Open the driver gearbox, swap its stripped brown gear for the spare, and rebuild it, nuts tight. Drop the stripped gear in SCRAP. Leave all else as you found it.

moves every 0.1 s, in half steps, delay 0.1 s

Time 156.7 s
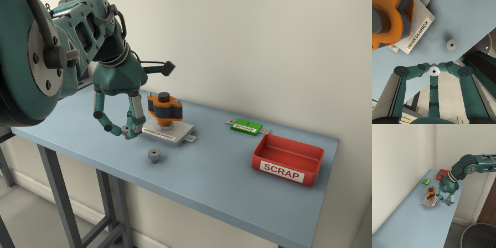C531 R471577385499600500468500405019t500482652i516509652m485509652e467515303

R516418544
R527444566
R535472584498502498500
R537492590
R531500576
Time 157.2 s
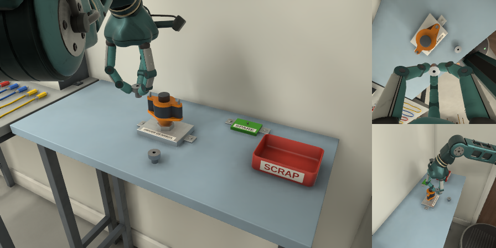C531 R477562400500600499468499405019t500482652i516509652m485509652e468512316

R522500552
R512500526
hold
R500498502
R500500500
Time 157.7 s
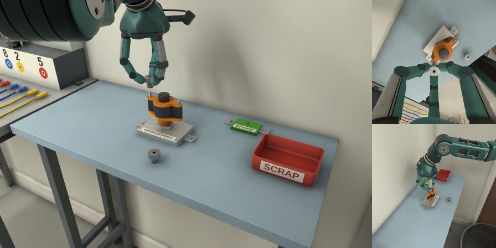C531 R482562410500600499468499405019t500482652i516509652m485509652e470507328

hold
R500508500
R496514500
R496516500
R498516500
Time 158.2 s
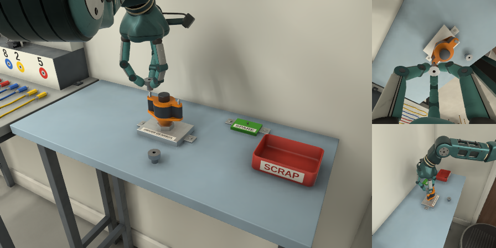C531 R481564410500600499468500405019t500482652i516509652m485509652e470507328

R500514500
R500512500
R500508500502500502500
R500504500
hold
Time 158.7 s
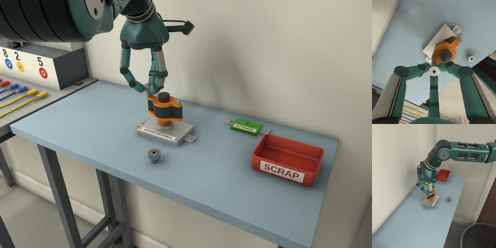C531 R481568410500600500468500405019t500482652i516509652m485509652e470507328

hold
R500500500500518500500
R500500500500542500500
R500502500498574500500
R500502500496598500500
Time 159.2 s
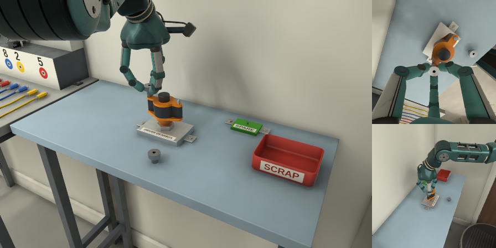C531 R481568410499600500449500414019t500482652i516509652m485509652e469507328

R500502500496612502500
R500502500496614506500
R502502500498614508500
R502502498498614510500
R500500498500616512500
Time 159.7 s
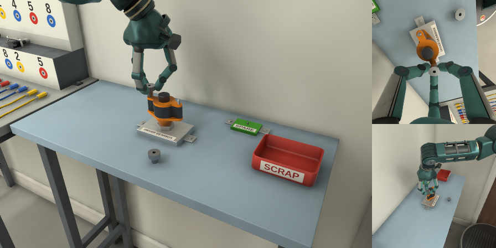C531 R481568410495600501400495496019t500482652i516509652m485509652e467498343

R500500498502616512500
R500502498502614508500
R498500498504614506500
R498500498504614504500i480488488m519490489
R498500498502614504500
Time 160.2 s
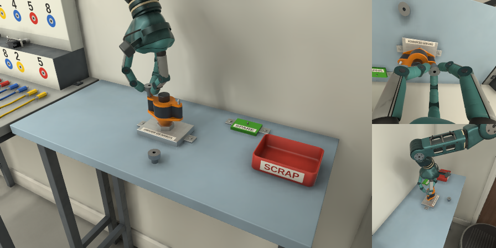C531 R482568410494599511446487583019t500483651i516509652m485509652e471486356

R496500500500614502500
R496500500500614502500t500514494m520490488
R496500502500614502500
R498500502500614502500
R498500502500614500500
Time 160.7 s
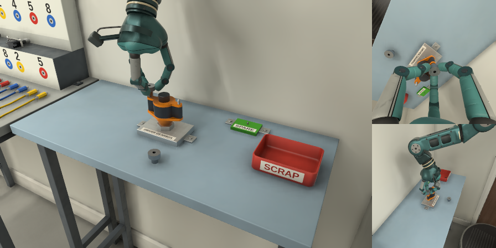C531 R482568410506599511544487589019t500483651i516509652m485509652e477481360

R498500502502614500500
R498502504502614500500
R500500504502614500500m520490488
R500500504500614500500m520490488
R500502504500614500500m520490488
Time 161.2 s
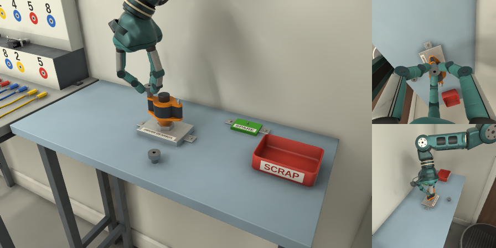C531 R481568410513599501599487508019t500483651i516509652m485509652e479492349

R502502504502614500500i479488487m520490488
R502500502502612500500t500513494m520490488
R502500502500614500500m520490488
R502502502500612500500m520490488
R502502502500604498500m520491488
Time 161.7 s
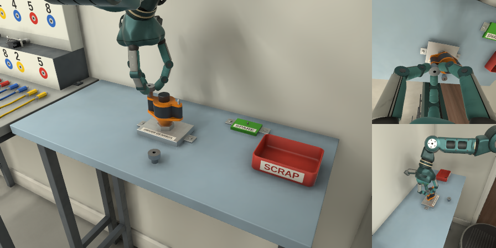C531 R481568410507599489558487419019t500483651i516509652m485509652e476501338

R502500500500590498500m520490488
R502500500500556500500m520491488
Rm520491488
R500500500m520491488
Rm521491488
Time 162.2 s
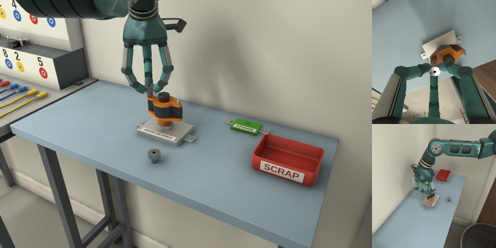C531 R481568410501599488509488401019t500483651i516509652m485509652e473503335

Rt500510496i484491491m516493492
Rt500503499i494497498m506498498
R500500500498494500500t500499500i501500500m499500500
R500498500498478500500t500499500m499501500
R500498498500458500500t500498499i501501499m499501499
R500496496500424500500t500498499i501501499m499501499
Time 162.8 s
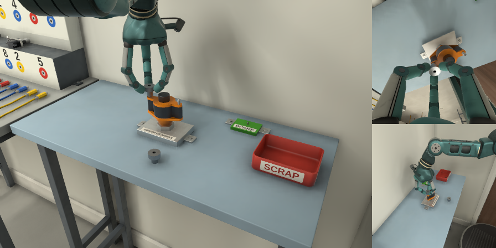C531 R481568410502599487516487402023t500481652i518510653m483510653e473503335

R500494496500396500500t500496500i503502500m497502500
R500494498500382500500t500497500i503502500m497502500
R500498500500380500500t500498500i502501500
R500500502500378500500m498501500
R500500500500378500500
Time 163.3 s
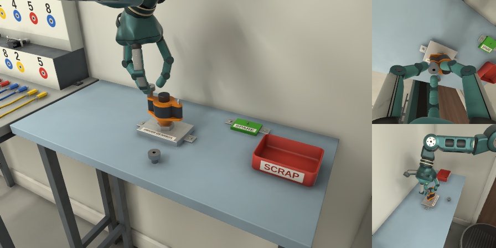C531 R481567409512599493586487450030t500477652i521512652m480511652e477499340

R500500500500380500500t500499501
R500500500500380500500
R500498500500378500500
R500498500500378500500
R500498500500380500500
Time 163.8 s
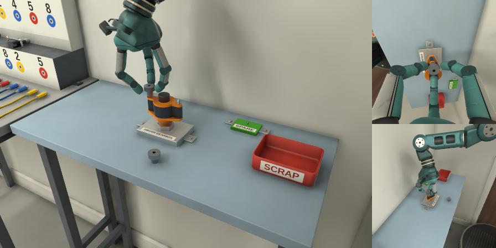C531 R481567410511599507583486554032t500475652i521512652m479512652e478489353

R500498500500380500500
R500500498500378500500
R500500498500378500500
R500500500500378500500
R502500500500378498500
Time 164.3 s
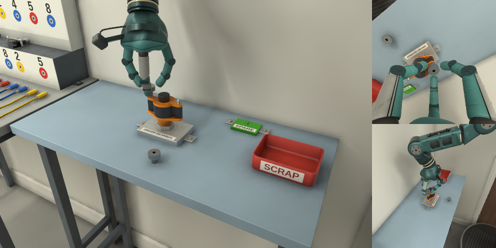C531 R481567410498599514490486599032t500475652i521512652m479512652e474483358

R500500500500378498500
R500500500500378498500
R500500500500380498500
R502500500500380500500
R500500500500380500500
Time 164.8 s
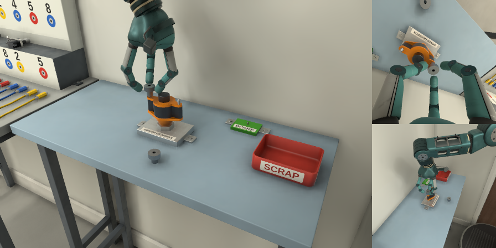C531 R481567410488599505408487536032t500475652i521512652m479512652e470493349

R500500500502378500500
R500502500502380500500
R500502502502382500500
R500504502502394498500
R500506500502410498500
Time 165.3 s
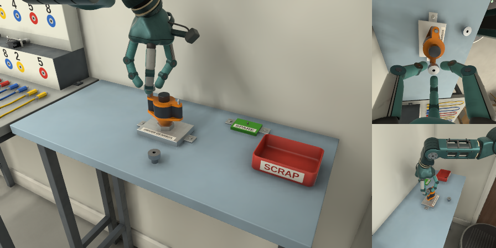C531 R481567410489599491425486435032t500475652i521512652m479512652e470501338

R500506500500436500500
R502502500500460500500
R502502500500480500500
hold
hold
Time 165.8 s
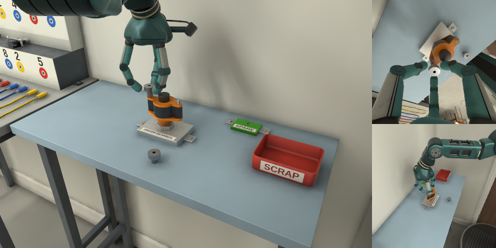C531 R481568410496599488468487406032t500475652i521512652m479512652e472503336

hold
hold
hold
R500500498
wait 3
R500498498t500505500i497498500m504498500
hold
Rt500505500i496498500m504498500
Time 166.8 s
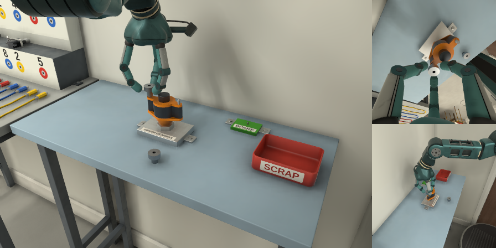C531 R481568410496599488468487406029t500478653i520512652m480511652e472503335

R500500500500502500500t500501500i496498500m504498500
R500500500500506500500i496498500m504498500
R500500500500512500500i496498500m504498500
R500500500500528500500t500507497i494496497m506496497
R500500500500550500500t500513494i487492492m514492492
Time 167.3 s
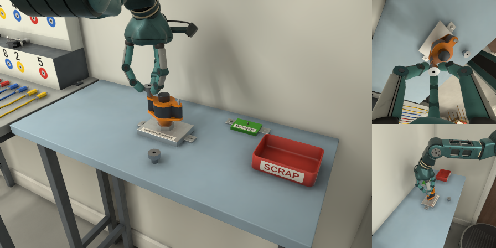C531 R481568410495599488462487409022t500479653i516510653m484509653e471503335

R500500498500582500500t500518491i481489487m519489487
R502500498500606500500t500517492i482490489
R502500498498618500500m518489489
R500498498498622500500i484490490
R500498498500624500500i484490490m518489489
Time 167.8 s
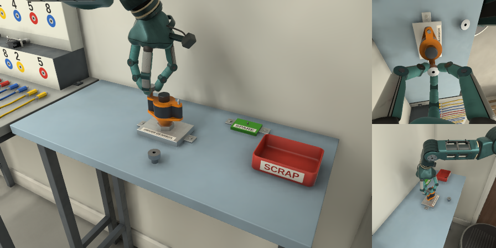C531 R481568410487599496406487468019t500481652i514508651m485509652e469500340

R500498496500622500500
R500498496498622502500
R500498496498622502500
R500498496498622500500
R498498496498622500500
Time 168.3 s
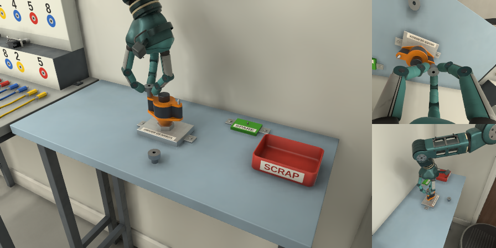C531 R481568410491599510429487569019t500481652i515508651m485509652e470490352

R498498496500622502500i484490490m518488489
R498498496500622502500i484490490m518488488
R498498496500622502500i484490490m518488488
R498498498500622502500i484489490m518488488
R498498498502622502500i484489490m518488489
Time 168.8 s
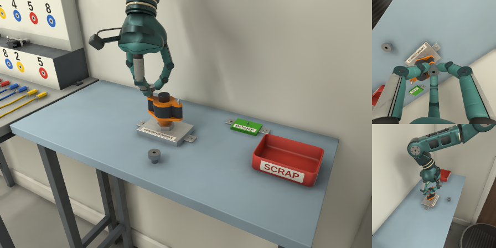C531 R481568410505599512529487595019t500481652i515509651m485509652e475480360

R496498498502622502500i483489490m517488489
R498498500502622502500i483489490m517488489
R498498500502622502500i483489490m517488489
R498498500502624502500i483489490m517488489
R498498500504624502500i483489490m517488489
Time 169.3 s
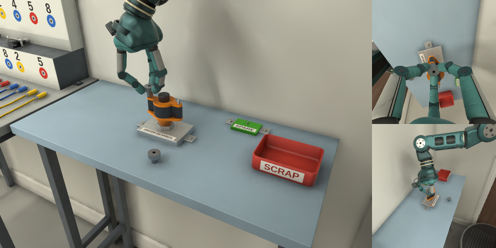C531 R482568410514599501598486517019t500481652i515509652m485508652e479490351

R498498502504622500500i483489490m517488489
R500498502502622500500i483489490m517488489
R500498502502624500500i483489490m517488489
R500500502504622498500i484489490m517488489
R500498502504610498500i484489490m517488489
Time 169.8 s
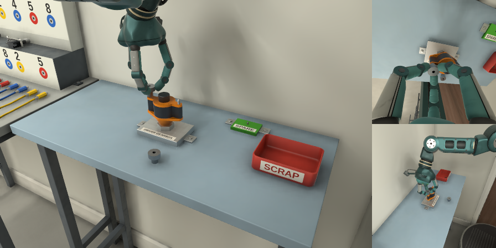C531 R481568410507599488559486421019t500481652i515509651m485508652e476500339

R500498502504592500500i484489490m517488489
R500498502504556500500i484489490m517488489
R500498502502522498500i484488490m517488489
Ri484488490m517487489
Ri484488490m517487489
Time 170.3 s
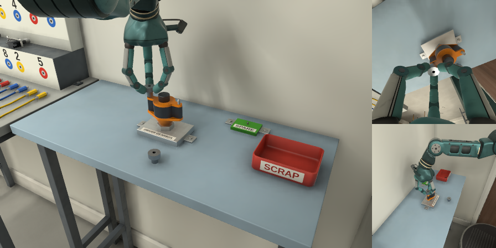C531 R481568410501599487509487401019t500481652i515509651m485508652e473503335

Ri484488490m517487489
Ri484488490m517487489
Rt500508497i492494496m509493495
R500498502500498500500t500499500i499500500m501500500
R500498502500486500500i501500500m499500500
R500496502500468500500t500499500i501501500m499501500
R498496500500442500500t500498499i501501499m499501499
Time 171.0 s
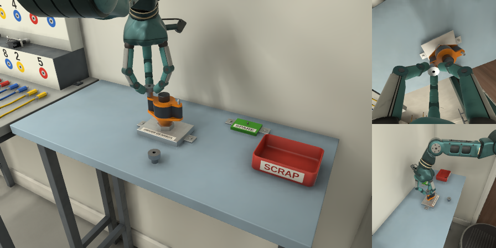C531 R481568410502599487513487402022t500479653i516509652m484509652e473503335

R498494498500410500500i501501499m498501499
R498494498500388500500t500497500i502501499m497502499
R500496500500380500500m498501500
R500500500500378500500i502501500m497502500
R500500500500378500500i502501501m498501501
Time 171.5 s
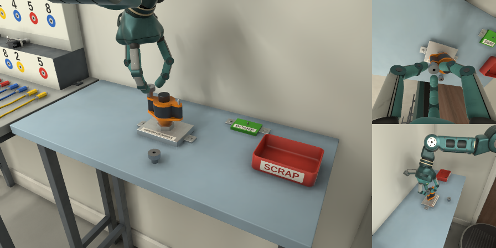C531 R481567410511599492580486442028t500476652i519511651m481511651e477500340

R500498500500378500500t500499500i502501501m498501501
R500498498500380500500
R500500498500380500500
R500500498500380500500
R500498500500380500500
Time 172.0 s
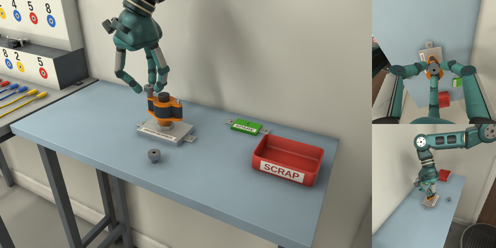C531 R481567410512599506588486545032t500475652i521512652m479512652e478490351

R500498500500378500500
R500500500500378500500
R500500498500378500500
R500498500500378500500
R502500500500380498500
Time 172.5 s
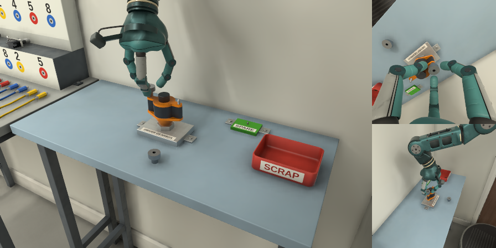C531 R481567410500599514501486599032t500475652i521512652m479512652e475483358

R502500500500380498500
R500500500500380498500
R500500500500378498500
R500500500500378500500
R500500500500380500500
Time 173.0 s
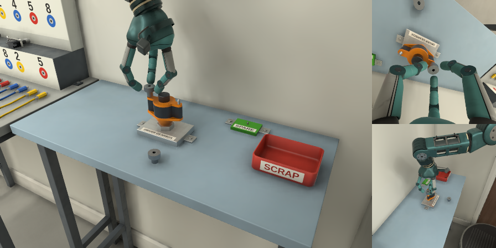C531 R481566410488599506412487546032t500475652i521512652m479512652e470492350

R500500500502380500500
R500502500502378500500
R500502500502380498500
R500504500502388498500
R500506500502400500500
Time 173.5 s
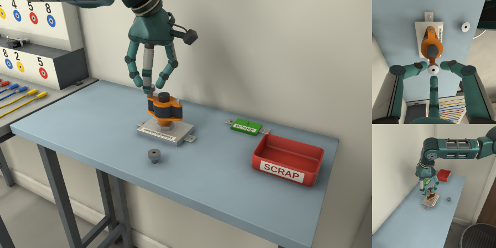C531 R481567410489599492419486443032t500475652i521512652m479512652e470501339

R502506500500422500500
R502504502500448500500
R502504500500472500500
R500502498500488500500
hold
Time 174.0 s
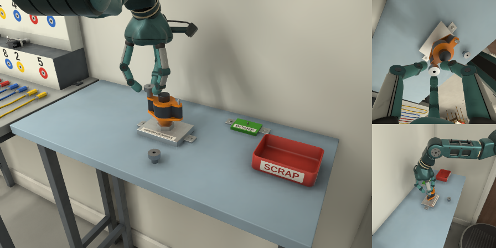C531 R481568410495599488467487407032t500475652i521512652m479512652e472503335

hold
Rt500502500i498499500m502499500
R500500500500502500500t500504500i496498500m504498500
Rt500504500m504498500
R500500500500502500500t500504500i496498500m504497500
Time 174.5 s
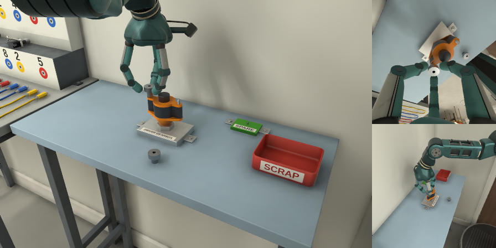C531 R481568410496599488468487406027t500478652i519511652m481511652e472503335

R500500500500506500500t500504500i496498500m504497500
R500500500500512500500t500499500i496498500m504497500
R500500500500528500500t500502499i497498498m504498498
R500500498500550500500t500509496i489494494m511494494
R500500498500582500500t500516493i483490489m518490489
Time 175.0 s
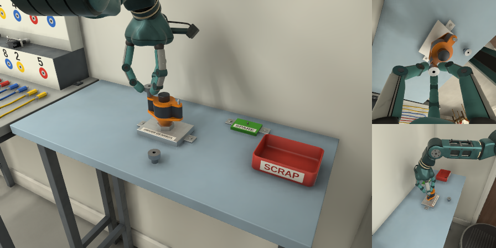C531 R481568410494599489454487412022t500479652i516509652m484509653e471503336

R500500498498606500500t500517492i481489488m520488487
R500498498498618500500i482489489
R500498498500622500500t500515493
R498498498500624500500
R498498498498622500500
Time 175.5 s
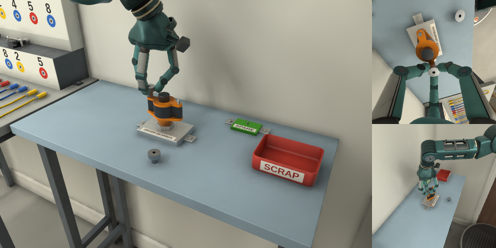C531 R481568410487599499401487490019t500481652i515508651m485509652e469499342

R498498498498622500500
R498498498500622500500
R498498498500622500500
R498498498500620502500
R498498498498620502500
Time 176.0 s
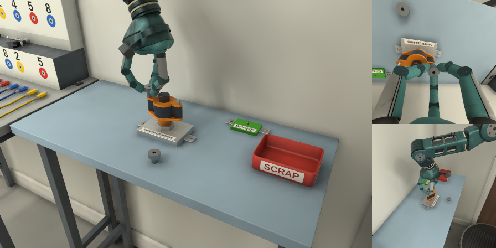C531 R481568410493599512446487583019t500481652i515508651m484509652e471487355

R498498498498622502500
R498498500500622502500
R498498500500622500500
R498498500500622500500
R500498500500622502500
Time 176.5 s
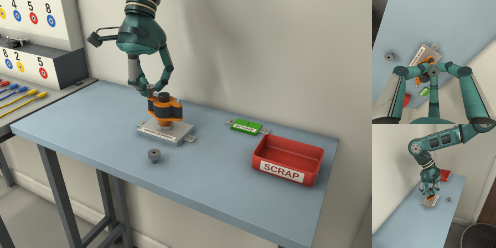C531 R481568410507599511550487586019t500482652i515508651m484509652e477481359

R500498500502622502500
R500498500502622502500
R500498500502622500500
R500498500500622500500
R500498500500622500500
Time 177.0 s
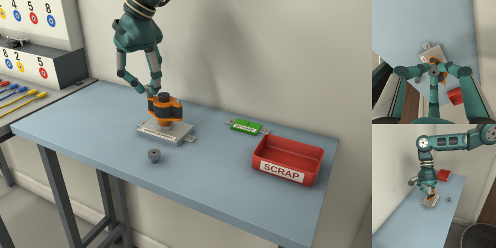C531 R481568410513599499599487495019t500482652i515509652m485509652e478493348

R502498500502622500500
R502498500502622498500
R500498500502618498500
R500498500502610498500
R500498500502594498500
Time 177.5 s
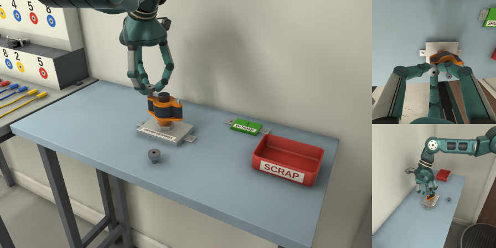C531 R481568410505599487542486410019t500482652i515509652m485509652e475501337

R500498500502556498500
R500498500502520498500
hold
hold
Rt500507497i491495496m510494495
R498498500500492498500t500499500i499500500m501500500
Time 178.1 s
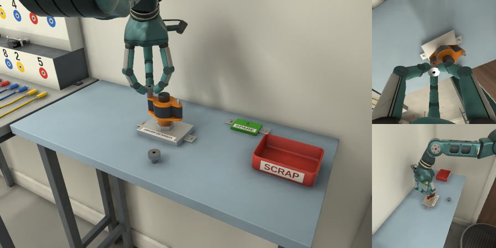C531 R481568410500599487509487401019t500482652i515509651m485509652e473503335

R498496500500476498500i501500500m499500500
R498494500500456498500t500499500i501501500m499501500
R500492500500424498500t500499499i501500499m498501499
R500492498500396500500t500498500i501501499m497501500
R500494500500382500500t500497500i502501499m497502500
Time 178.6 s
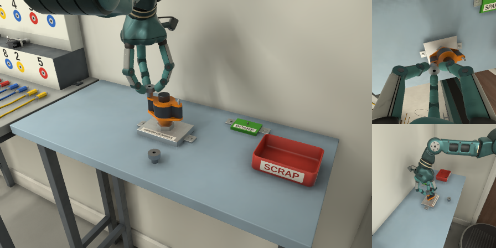C531 R481567410506599488540486409024t500479652i518510652m483510652e474502336

R500498500500380500500t500498500i502501499
R500500500500378500500i502501500m498501500
R500500500500378500500t500499500m498501500
R500498500500380500500i502501501
R500498498500380502500
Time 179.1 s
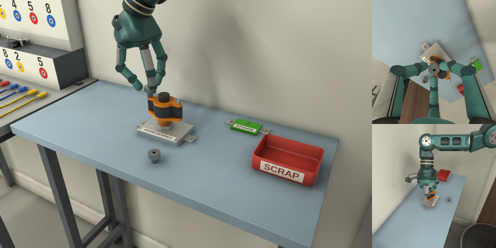C531 R481567410514599499599486493030t500476652i520512651m479512652e478495345

R500498498500378502500t500499501
R502500498500378500500
R500500500500380498500
R500498500500380500500
R500498500500380500500
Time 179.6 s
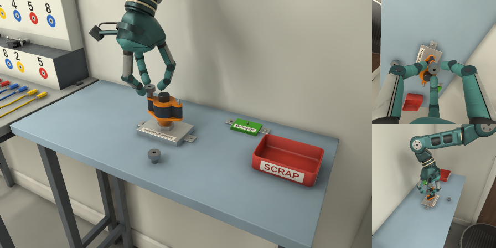C531 R482567410507599512552486584033t500475653i521512652m479512652e477484357

R500500498500378500500
R500500500500378498500
R502500500500378498500
R500500500500380498500
R500500500500380500500
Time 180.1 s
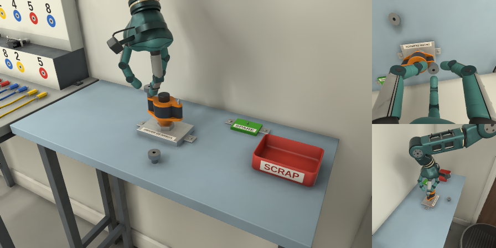C531 R482567410493599512449486585033t500475653i521512652m479512652e472486356

R500500500500380500500
R502500500500378498500
R500500500502378498500
R500500500502378500500
R500502500500380500500
